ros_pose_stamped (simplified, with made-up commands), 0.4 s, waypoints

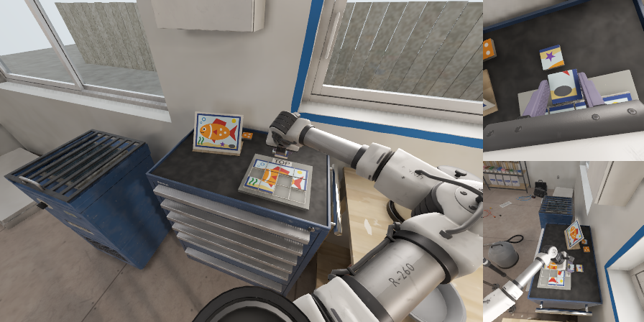R 833 -82 1030, 58 -13 -81, -23 -97 -1, 49. Base. Camera 254 11 1468, 74 9 -66, 13 -99 0
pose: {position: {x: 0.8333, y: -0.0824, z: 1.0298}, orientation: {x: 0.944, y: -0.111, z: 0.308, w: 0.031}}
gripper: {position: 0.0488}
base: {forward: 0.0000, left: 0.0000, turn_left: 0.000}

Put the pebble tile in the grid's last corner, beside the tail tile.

pose: {position: {x: 0.6939, y: -0.1206, z: 1.0268}, orientation: {x: 0.944, y: -0.106, z: 0.309, w: 0.034}}
gripper: {position: 0.0388}
